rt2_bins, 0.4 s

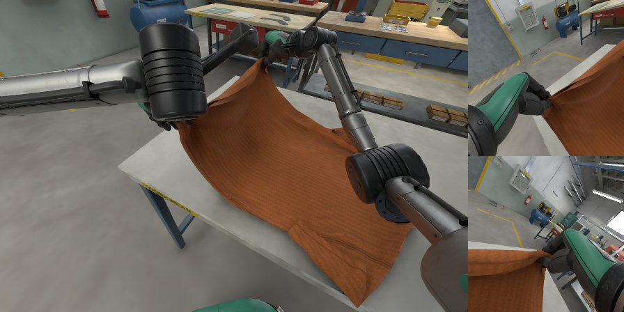R 793 -248 200, 51 16 -85, 82 23 53, 0, tips 16 39 124, 22 52 126, 3 48 125, -13 47 121, -27 49 109. L 495 9 204, 34 -17 -93, -83 -52 -21, 0, tips 14 -43 124, 22 -51 126, 3 -48 126, -12 -47 121, -28 -49 110. Base. Head -11 36. Camera 171 -17 430, 66 -16 -73, -19 -98 4

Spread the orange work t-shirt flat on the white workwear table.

0 125 126 115 126 134 130 255 128 128 128 128 128 128 128 128 128 128 128 128 128 128 128 125 126 115 131 132 129 255 128 128 128 128 128 128 128 128 128 128 128 128 128 128 128 128 128 128 128 128
